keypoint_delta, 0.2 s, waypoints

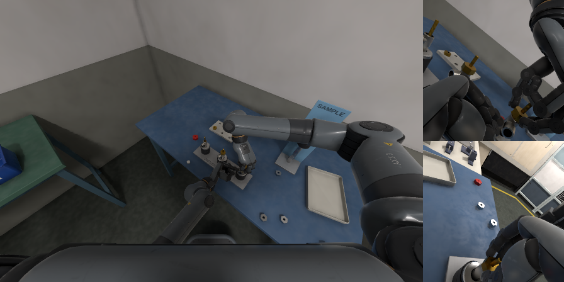R 151 574 310, 0 100 0, 35 0 -94, 19, tips 17 29 124, 25 65 124, 6 64 124, -13 41 66. L 115 611 302, 96 26 9, 9 0 -100, 0, tips 23 -44 81, 24 -48 124, 6 -44 75, -13 -40 67. Base. Head 0 52. Camera 697, 0 79 62, 100 0 0

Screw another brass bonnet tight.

R501500499512500486487500513t503525491i499488497m500488495r500500497 L500500500t500500499i500501500m500500500r500500500 B500500500
